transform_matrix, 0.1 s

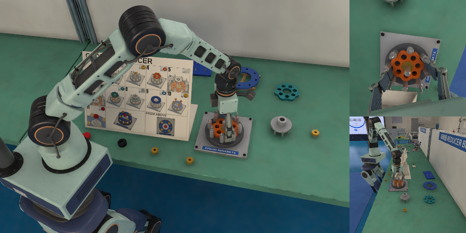R 442 -345 48, 0 0 -100, -82 -58 0, 96. Base. Camera -341 -643 1024, 57 37 -74, 47 -88 -8
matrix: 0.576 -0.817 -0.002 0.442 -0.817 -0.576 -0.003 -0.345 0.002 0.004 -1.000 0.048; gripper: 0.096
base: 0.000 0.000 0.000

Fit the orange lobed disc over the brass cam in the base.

gripper: 0.112
